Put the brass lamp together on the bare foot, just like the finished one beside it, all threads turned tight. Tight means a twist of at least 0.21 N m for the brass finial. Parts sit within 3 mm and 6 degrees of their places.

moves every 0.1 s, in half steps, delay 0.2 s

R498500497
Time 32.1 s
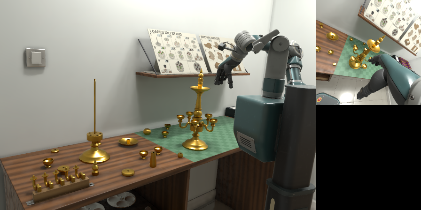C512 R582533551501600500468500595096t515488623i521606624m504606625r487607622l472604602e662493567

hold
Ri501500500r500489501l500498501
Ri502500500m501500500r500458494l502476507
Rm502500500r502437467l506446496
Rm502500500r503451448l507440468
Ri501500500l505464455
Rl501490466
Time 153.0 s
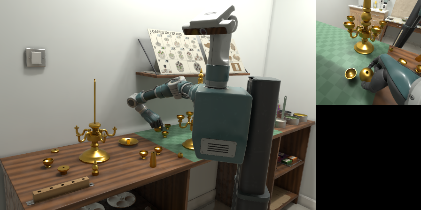C512 R508613625535587535571500430029t514517624i514576625m506545562r490542556l478541551e533544580

R467500393500530500500e496496501
R466498392500528500500e497500500
R466496392500524500500e498502501
R468494391500522500500e497500500
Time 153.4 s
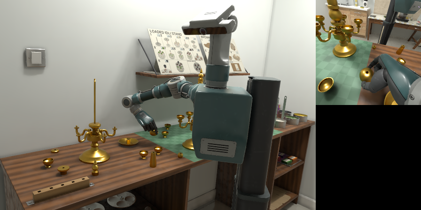C512 R502613606543586527553500415029t514517624i514576625m506545562r490542556l478541551e532543580

R468490391498522501500
R469486392498522501500
R470480394498520501500
R470474394498518501500
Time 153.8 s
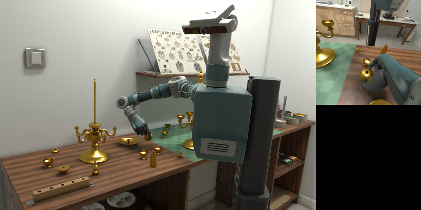C512 R494612584546586520539501408029t514517624i514576625m506545562r490542556l478541551e533543580

R470466394498520501500
R473460394500520500500
R475454397500520500500e484474492
R475448400498520501500e488468494
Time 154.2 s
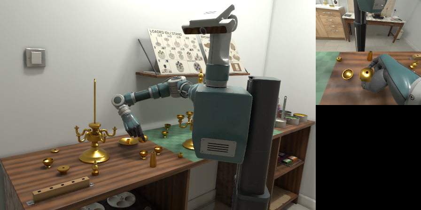C512 R488607562548586513526501403029t514517624i514576625m506545562r490542556l478541551e532542579

R476438405498520501500e491472495
R481432408498520501500e495480497
R486424414500522500500e498478497
R489418422500522500500e500474497
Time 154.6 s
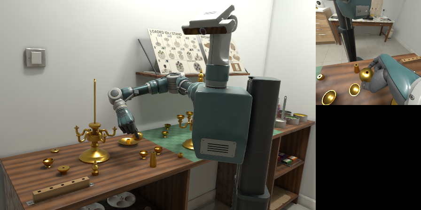C512 R483597542550586507512501401029t514517624i514576625m506545562r490542556l478541551e529537578

R493410429498522501500e503472498
R496404437497522500500e510474500
R500398449499522498500e513472500
R505394458500524500500e518470501
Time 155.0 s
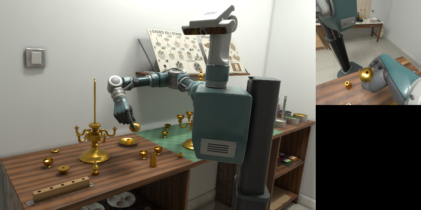C512 R480580526550587499496501400029t514517624i514576625m506545562r490542556l478541551e529532578

R510392467500524500500e524470501
R516390478500522500500e527472502
R519388488500522500500e531476504
R520388497500524500500e534478504
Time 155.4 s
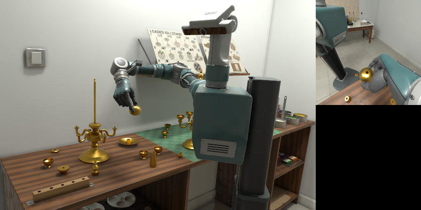C512 R481558517549587490479501402029t514517624i514576625m506545562r490542556l478541551e533526578

R525390506499524498500e535478503
R530390515499522498500e534478501
R532392521500522500500e534482501
R534394527500522500500e531484501
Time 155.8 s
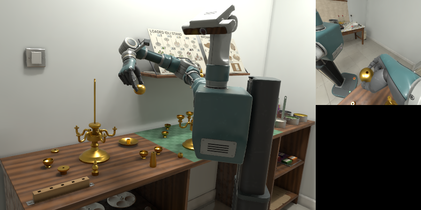C512 R485535518547587482463500407029t514517624i514576625m506545562r490542556l478541551e540520578

R536398533500522500500e530484499
R538400539502522499500e529484498
R539402543502524499500e526484497
R540404545500526500500e525482496
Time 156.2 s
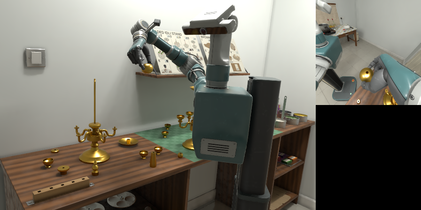C512 R492513524543587474448500415029t514517624i514576625m506545562r490542556l478541551e547516578

R540408548500530500500
R539416543502532499500
R529436528502528499500
R516458510500522500500
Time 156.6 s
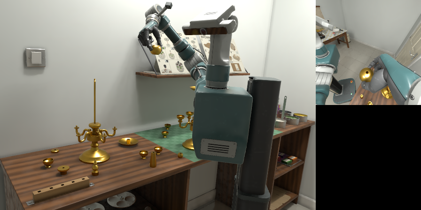C512 R500494534536587466431500427029t514517624i514576625m506545562r490542556l478541551e552513577

R504478499500514500500
hold
hold
R502498496
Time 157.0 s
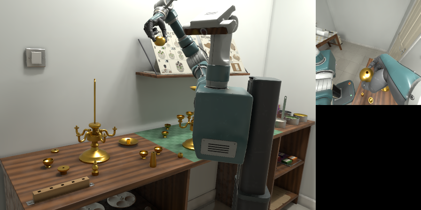C512 R503487537531587461422501438029t514517624i514576625m506545562r490542556l478541551e554510577

hold
hold
R502498496
Rt502530492
R502498496
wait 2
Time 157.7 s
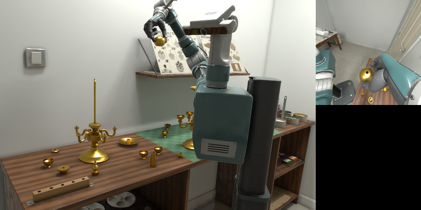C512 R503487537532587461422501438029t514517624i514576625m506545562r490542556l478541551e554510577

B501501500
R503496498 B506507500
B515518502
B525530503
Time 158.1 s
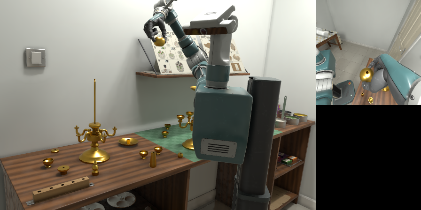C512 R503487537532587461422501438029t512517624i514576625m506545562r490542556l478541551e554510577

B532539504
B536544505
Rt505530492 B536544505
B532538504
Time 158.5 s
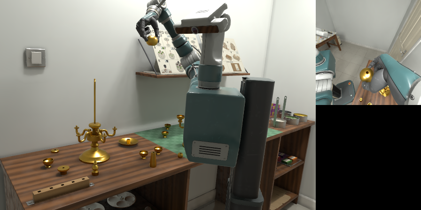C512 R492487528532587461422501437029t512517624i514576625m506545562r490542556l478541551e542510568

R508498504 B523528502
B513515501
hold
hold
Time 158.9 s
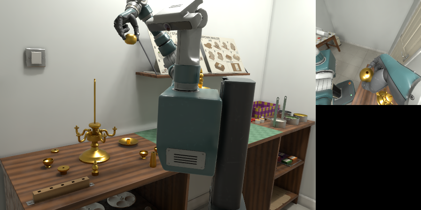C512 R472487513533587462423501436029t513517624i514576625m506545562r490542556l478541551e524510554

hold
hold
hold
hold
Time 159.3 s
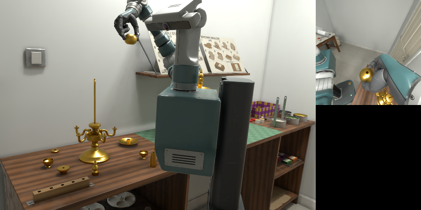C512 R474487514532587462423500436029t513517624i514576625m506545562r490542556l478541551e524511554

hold
hold
hold
hold
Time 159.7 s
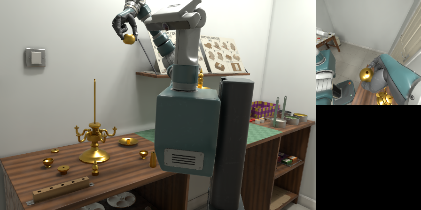C512 R472487512533587462423501436029t513517624i514576625m506545562r490542556l478541551e523510554

R498500501500510500500
R497502505500520500500
R494506512500530500500
R492510516500534500500
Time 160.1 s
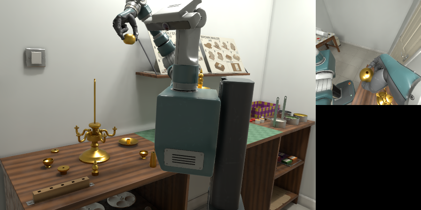C512 R472487513531587461421501438029t513517624i514576625m506545562r490542556l478541551e524511554

R489512519500538500500
R490512520500540500500
R490514520500538500500
R490516523503538500500
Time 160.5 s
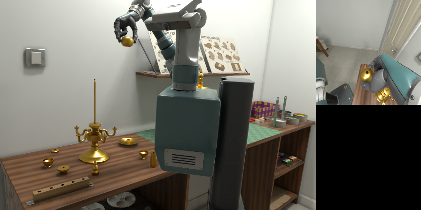C512 R470490516522586455409501459029t514517624i514576625m506545562r490542556l478541551e528515555

R489516524503538500500
R489516524500538500500
R487520525500538500500e509534508
R487522528500540500500
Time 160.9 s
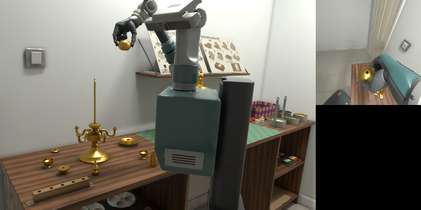C512 R467494522508587451401501486029t514517624i514576625m506545562r490542556l478541551e532520557

R485522530500540500500
R484522528500538500500
R483524526500538500500
R479528529500538500500
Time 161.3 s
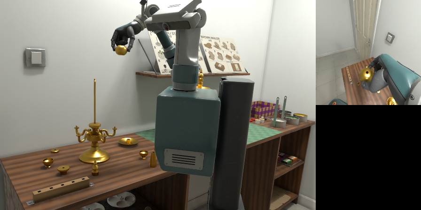C512 R463499528494587450401501514029t514517624i514576625m506545562r490542556l478541551e534526558

R478530530502538499500
R475530530502538499500
R474532528501538502500
R472534529501538502500
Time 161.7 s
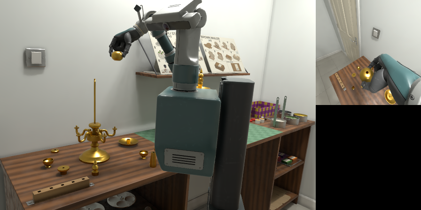C512 R458506535481587454409502541029t514517624i514576625m506545562r490542556l478541551e536531559

R471536531500540500500
R471536531500540500500
R469538529500538500500
R468538527500538500500
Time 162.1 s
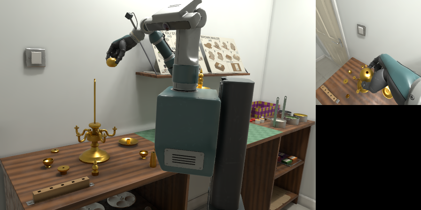C512 R451514543469587461424501565029t514517624i514576625m506545562r490542556l478541551e538534559

R467538526500538500500
R469534525500536500500
R477524516502526499500
R485512507500518500500
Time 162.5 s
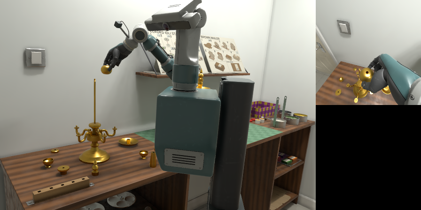C512 R443523550459587471445502584029t514517624i514576625m506545562r490542556l478541551e537535560

R496502501500510500500
R500498497
R502496496500502500500
hold
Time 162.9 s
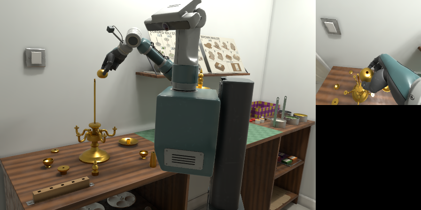C512 R439527553456587478458502591029t514517624i514576625m506545562r490542556l478541551e535534560

hold
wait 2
R503494498
R502494499
hold
